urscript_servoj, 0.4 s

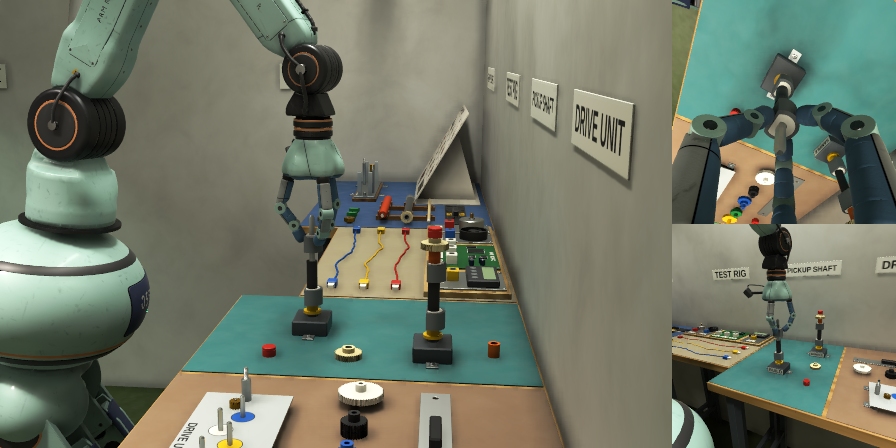R joints 22 13 121 4 39 -14, 355 -149 958, -1 0 -100, 98 -19 0, 24, tips 0 -19 146, 17 11 146, -19 11 146. Torso joints 275. Base. Camera 292 -1378 1230, 8 98 -20, 100 -8 0
servoj([0.3843, 0.2273, 2.1184, 0.0755, 0.6727, -0.2469])
rq_move(211)
set_thumb([0.000, -0.019, 0.146])
set_index([0.017, 0.011, 0.146])
set_middle([-0.019, 0.011, 0.146])
set_torso([0.275])
set_base([0.000, 0.000, 0.0000])

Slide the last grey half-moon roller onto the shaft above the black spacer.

servoj([0.3831, 0.2568, 2.1305, 0.0803, 0.6280, -0.2522])
rq_move(238)
set_thumb([0.000, -0.012, 0.143])
set_index([0.010, 0.005, 0.142])
set_middle([-0.010, 0.005, 0.142])
set_base([0.000, 0.000, 0.0001])
